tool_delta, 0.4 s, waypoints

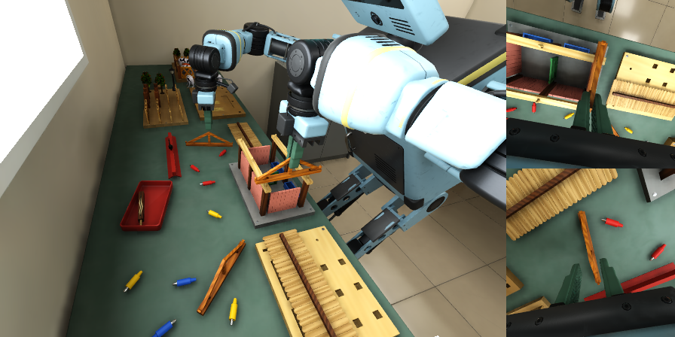R -126 392 738, 1 100 0, 7 0 -100, 30. L 109 307 426, 0 100 0, 33 0 -94, 5. Base. Camera 1281, 4 62 79, 100 -7 0

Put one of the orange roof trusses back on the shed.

R500500538500500500500 L500500508500500500495 B500500500
